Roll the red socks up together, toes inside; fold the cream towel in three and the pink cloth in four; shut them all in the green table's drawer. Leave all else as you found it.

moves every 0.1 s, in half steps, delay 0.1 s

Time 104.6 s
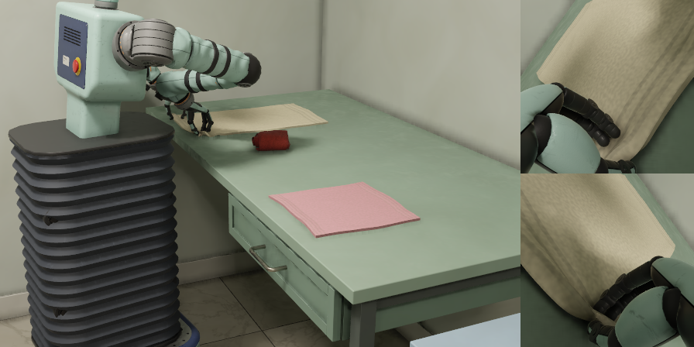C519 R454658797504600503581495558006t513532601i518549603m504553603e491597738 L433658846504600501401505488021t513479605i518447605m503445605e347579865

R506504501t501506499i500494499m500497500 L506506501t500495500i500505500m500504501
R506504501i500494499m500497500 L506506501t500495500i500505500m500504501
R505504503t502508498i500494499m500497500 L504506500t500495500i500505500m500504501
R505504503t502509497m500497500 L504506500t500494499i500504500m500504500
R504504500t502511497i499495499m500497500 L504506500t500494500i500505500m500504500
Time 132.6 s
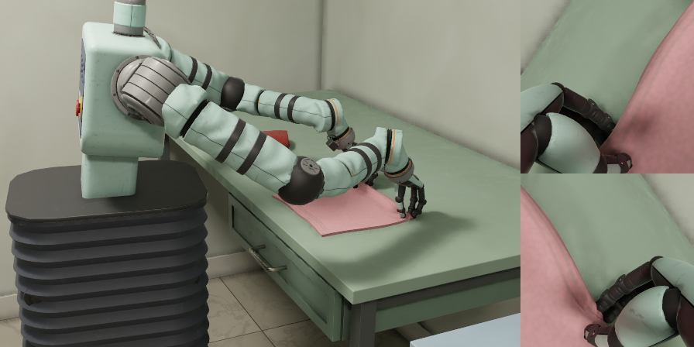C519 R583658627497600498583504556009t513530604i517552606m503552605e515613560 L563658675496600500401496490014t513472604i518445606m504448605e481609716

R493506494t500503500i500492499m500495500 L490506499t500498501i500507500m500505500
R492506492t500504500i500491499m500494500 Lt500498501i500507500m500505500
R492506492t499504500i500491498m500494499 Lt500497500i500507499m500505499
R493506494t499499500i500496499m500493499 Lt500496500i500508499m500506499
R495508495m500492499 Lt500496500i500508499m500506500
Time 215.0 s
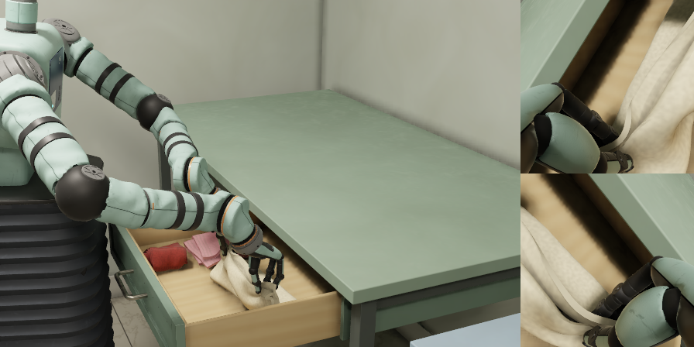C519 R498678573493600496589508545004t511525605i517541605m502543606e423606526 L481678615492600500401492493005t513475605i516458605m503457605e435611681

R455530484495500510500 L457528486499500510500e500486478
R455530484495500512500 L455526484499500512500e492498479
R457528484495500512500 L455526484499500512500e486512481
R465520486495500508500 L463522488499500508500e485514484
R475512491498500504500 L475514491499500506500
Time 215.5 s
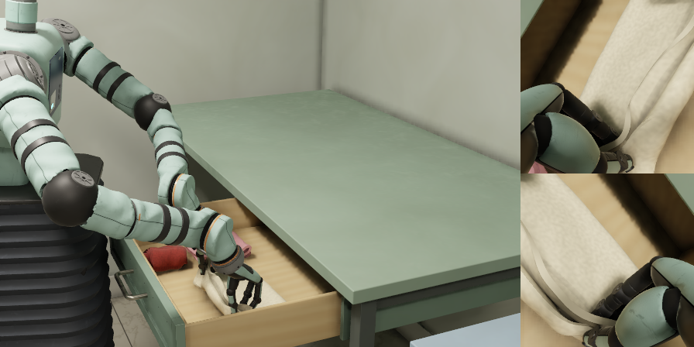C519 R487687568484598492588518545004t511525605i517541605m502542606e419607523 L469687610482598499402482493005t513475605i516458605m503457605e433612676

R484506496 L486506497
R494500499500500502500
L498496502
hold
hold
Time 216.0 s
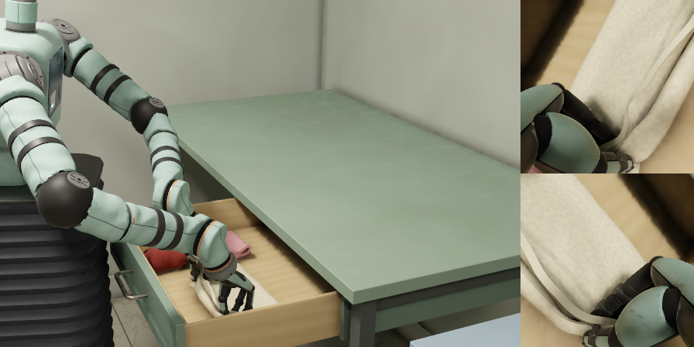C519 R484688567482598492587520545004t511525605i517541605m502542606e418607523 L467688609480598499402480493005t513475605i516458605m503457605e432612675

hold
R498496504
R497496506 L498496504
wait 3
Rt503519493i500491496m501495497 L496498502t501481494i500510496m500503498
R496496500t502508497i501503500m501506499 L496496502t500492497i501498500m500494500
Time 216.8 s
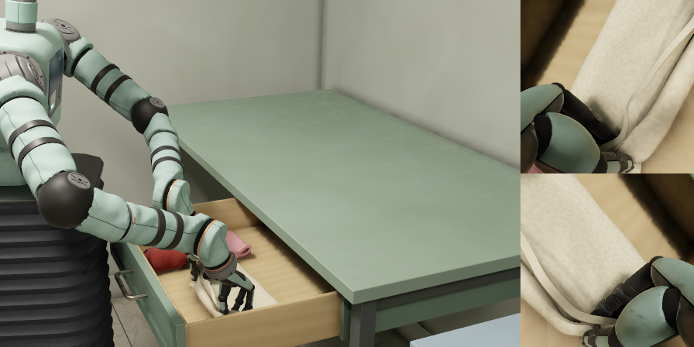C519 R484688568482598492587520545004t511525605i517541605m502542606e418607523 L467688609480598499402480493005t513475605i516458605m503457605e432612675

R494494499t502494499i501518501m500518500 L494496501t499506499i502483501m500484501
R494494499t501489500i500521501m501521500 L494494501t499512499i501479500m500481500
R494494499t501486500i499522499m501518500 L494494501t499514500i501480499m500483500
Rt500491500i499512499m501509500 L494494501t500509500i500487499
R496494500t500497500 Lt500503500i500495499m500496500
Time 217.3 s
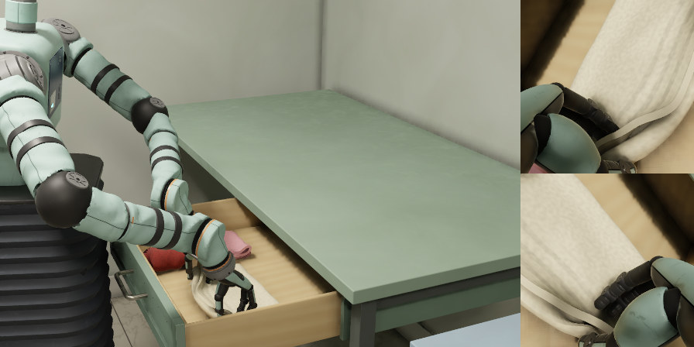C519 R483688567482598491587520545037t513514605i518563605m503565605e418606522 L465688609480598499402480493037t512486604i518437605m503437605e432613676

R496494500i500501500 L496494502i500498500
R496492500 L496492502
R494488499 L496488502i500500501
R494474499 L494474501i500501500
R494458499 L494458501
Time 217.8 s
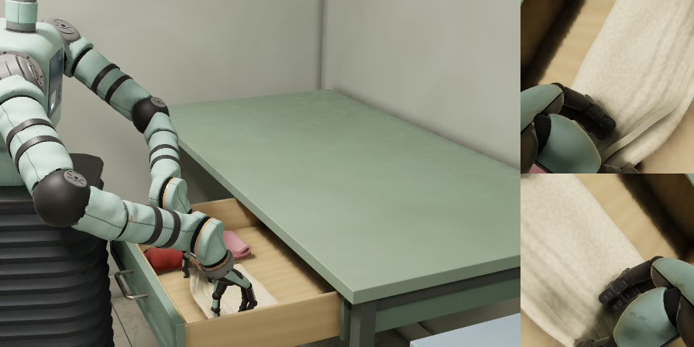C519 R482686567482598491587520545040t513513605i517566605m504566605e417604521 L465686609480598499402480493041t512487604i518434606m503435605e433612677

R496440502 L496440504
R502424504 L500424504e529458515
R513410509 L513412507e535444514
R521402512 L525404511e530444517
R521404514500500500500 L528402519
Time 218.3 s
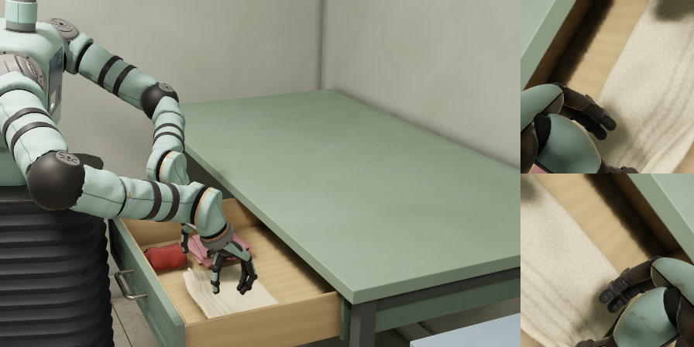C519 R484667567483598491587519545040t513513605i517566605m504566605e418592517 L467667610481598499402481493040t512487604i518435605m503435605e441601682

R511414513500500498500 L523408530500502500500
R483446508505500490500 L510434559500504498500
R455478504508500485500 L499462590500506496500
R442494500510498483500 L494476604501508494500
R440498500510498483500 L493480608501510494500
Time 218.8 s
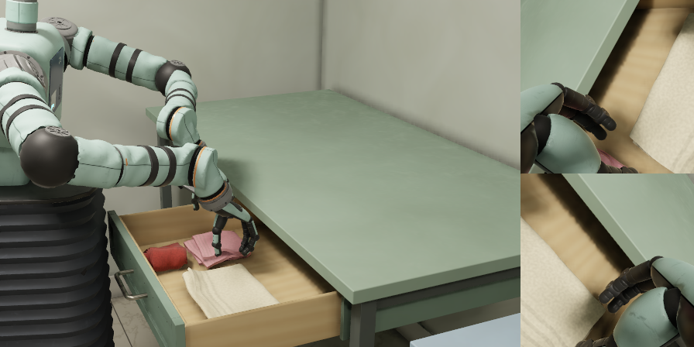C519 R481652569491599495589510545040t513513605i517566605m504566605e411583512 L471649626483599499401483497040t512487604i518435605m503435605e446592703

R440500500510500483500 L491484608500508496500
R440502500510500483500 L491484608500508496500
R440502500510500485500 L494484606500508496500
R440500500510498485500 L493482606500508496500
R438500500510498483500 L493482608501508494500
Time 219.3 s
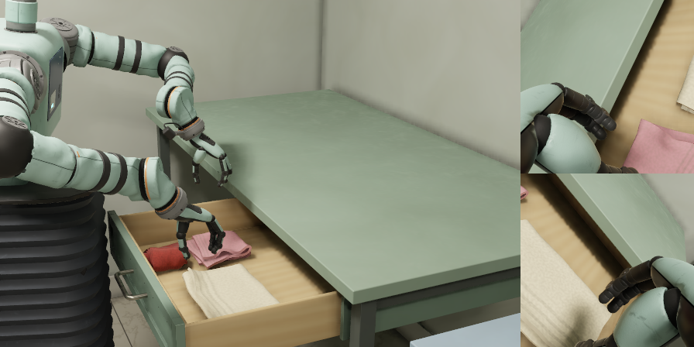C519 R466653570507600504588491546040t513513605i517566605m504566605e396578506 L469645654489599499401489505040t512487604i518435605m503435605e438589733

R438502502508500483500 L491482608501508494500
R440502502510500483500 L492482606500508496500
R442502500510498483500 L492482606502508496500
R440502498508500483500 L493482606501508494500e424458575
R440502498508500483500 L493482606501508494500
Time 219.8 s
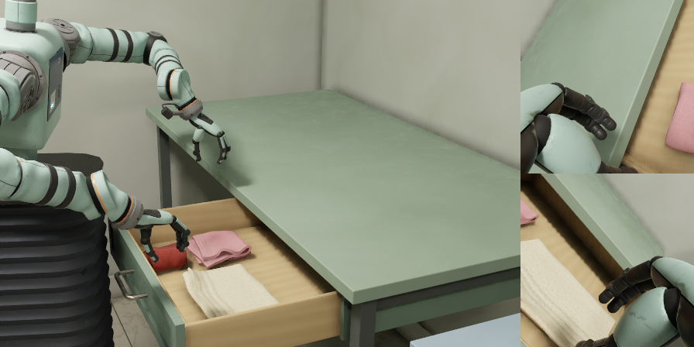C519 R450653570523596514585473546040t513513605i517566605m504566605e373584505 L468640684495600500401495513040t512487604i518435605m503435605e419580758

R442502498510500483500 L492480604500508496500
R444502496510500483500 L492482600500506496500
R454502497505500486500 L494486582500506496500
R466500499503502490500 L496488560500504496500
R482500498 L499492532
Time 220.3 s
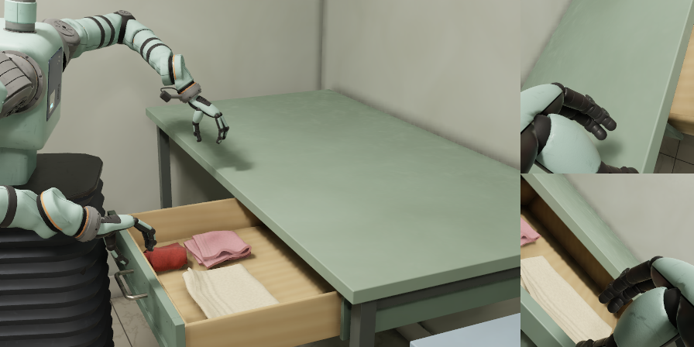C519 R436654570537591520580458543040t513513605i517566605m504566605e347592513 L467636709500600500402500520040t512487604i518435605m503435605e399570770

R496500500502500498500 L501496510500500500500
hold
hold
hold
R496496500
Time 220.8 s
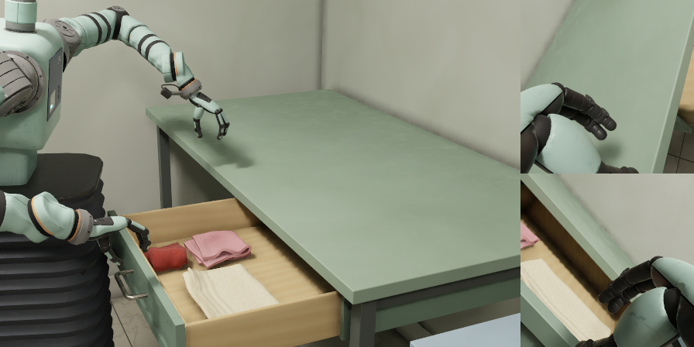C519 R435654570538590521579456543040t513513605i517566605m504566605e346592514 L467635712500600500402500520040t512487604i518435605m503435605e398569770

L496498500
hold
L498498498
hold
hold
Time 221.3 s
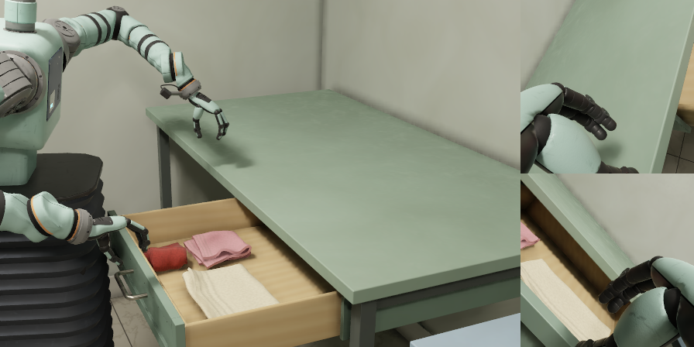C519 R435654570538590521579456543040t513513605i517566605m504566605e346592514 L467636711500600500402500520040t512487604i518435605m503435605e398569770

hold
R494518497503500494500t500506500i500495500m500495500
R488544495505500488500
R483564492508500485500m500495500
R481574492510500483500t500505500i500496500m500495500
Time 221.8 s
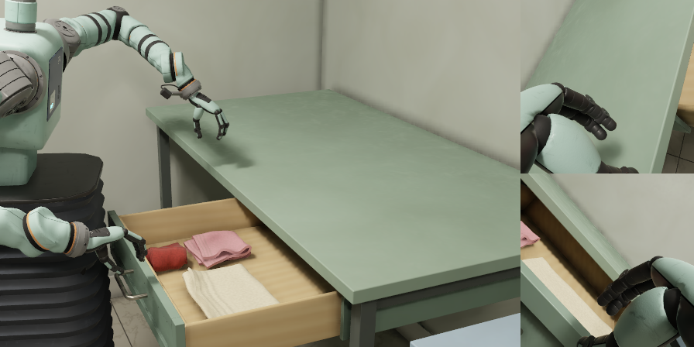C519 R433663569545586524576449541031t513518605i517562605m504561605e337603522 L467635711500600500402500520040t512487604i518435605m503435605e398569770

R488574497510500483500t500505500i500496500m500495500e464582583
R498566502507500487500t500505500i500496500m500495500e487572569
R511548507505500494500t500505500i500496500m500495500
R525532511t500505500i500496501m500495500
R535520514t500505500i500496501m500495500
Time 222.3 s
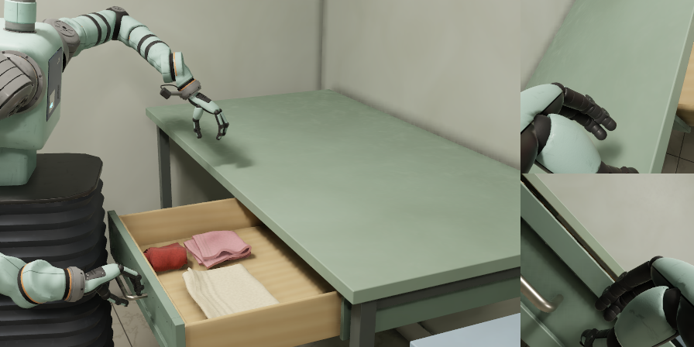C519 R435679570553579529570439538017t513525605i517556605m504554606e336620537 L467635711500600500402500520040t512487604i518435605m503435605e398569770

R545514516t500506500i500495500m500494500
R562508526t500506499i500493499m500496500
R581502534t500506500i500493500m500497501
R589500537t500505500i500494500m500498502
R589498537t500504500i500494500m500499502
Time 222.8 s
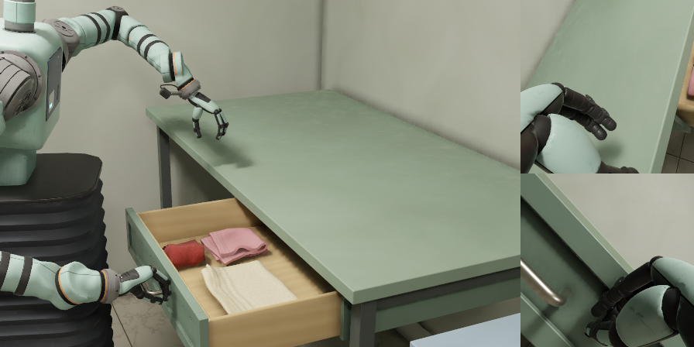C519 R453682578553579529570439538000t513533605i517547606m504541604e353629535 L467635711500600500402500520040t512487604i518435605m503435605e398569770

R587496537t500503499i500496499m500502501
R585494535t500508497i500493498m500501500
R585494537t501514495i499491496m500499499
R587494537t500507498i500496499m500501501
R587496537t500504499i500498499
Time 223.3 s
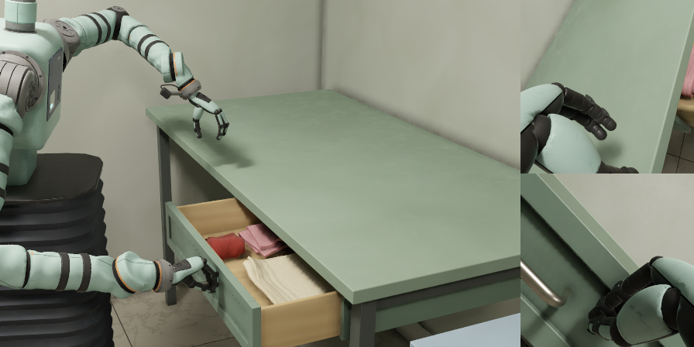C519 R477682588553580529570439538000t513536604i517543605m504539604e377635535 L467635711500600500402500520040t512487604i518435605m503435605e398569770

R585496537
R585496537i500497499
R585496537
R585496537
R581496534
